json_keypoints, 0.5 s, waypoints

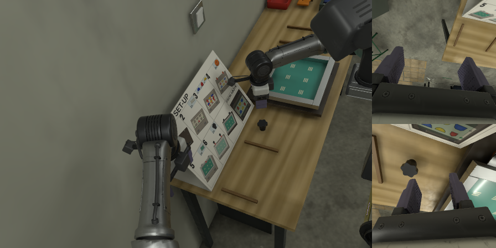R 489 -341 107, 1 -1 -100, 47 -89 1, 50. L 521 160 341, 0 0 -100, 0 -100 0, 94. Base. Camera 169 467 1041, 43 -49 -75, -87 -46 -20
{"right": {"points": [488.3, -340.8, 227.0, 472.9, -310.5, 106.7, 505.3, -372.3, 107.3]}, "left": {"points": [521.1, 159.9, 460.7, 521.0, 102.8, 340.7, 521.0, 216.8, 340.6]}, "base": [0.0, 0.0, 0.000]}

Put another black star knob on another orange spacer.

{"right": {"points": [463.0, -291.1, 190.9, 449.3, -259.3, 70.8, 476.8, -323.5, 70.9]}, "left": {"points": [521.0, 160.0, 460.7, 521.0, 102.9, 340.7, 521.0, 216.9, 340.7]}, "base": [-0.1, 0.1, 0.000]}
